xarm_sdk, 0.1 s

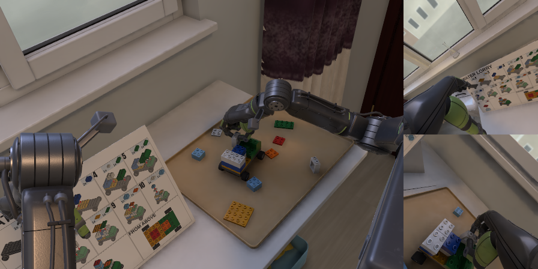R 512 -297 87, 7 -1 -100, 100 3 7, 3, tips 18 34 106, 19 58 108, 6 45 63, -10 43 56, -22 42 51. L 532 248 366, 0 0 -100, -100 0 0, 96, tips 15 12 123, 21 -106 124, 4 -106 125, -13 -107 122, -28 -104 102. Base. Camera 116 385 835, 45 -59 -67, -84 -53 -9
right.set_servo_cartesian([511.7, -296.6, 86.6, 176.1, 0.6, 91.7])
right.set_gripper_position(24)
right.move_thumb(18.2, 33.9, 105.9)
right.move_index(19.1, 58.0, 107.8)
right.move_middle(6.4, 45.2, 62.7)
right.move_ring(-10.0, 43.0, 55.7)
right.move_little(-21.9, 41.6, 50.7)
left.set_servo_cartesian([532.4, 248.5, 365.8, 179.9, 0.0, -90.0])
left.set_gripper_position(850)
left.move_thumb(15.1, 12.0, 123.1)
left.move_index(21.1, -105.6, 124.2)
left.move_middle(4.0, -106.2, 125.3)
left.move_ring(-12.5, -106.9, 121.5)
left.move_little(-28.1, -104.4, 102.2)
base.move(0.0, 0.0, 0.0)

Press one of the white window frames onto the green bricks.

right.set_servo_cartesian([510.6, -296.9, 86.0, 176.2, 0.4, 90.7])
right.set_gripper_position(0)
right.move_thumb(19.3, 47.0, 98.8)
right.move_index(21.3, 43.0, 98.6)
right.move_middle(6.5, 45.2, 62.6)
right.move_ring(-10.1, 43.3, 55.6)
right.move_little(-21.5, 41.6, 50.6)
left.set_servo_cartesian([532.3, 248.5, 365.8, 179.9, 0.0, -90.0])
base.move(0.1, 0.0, 0.0)
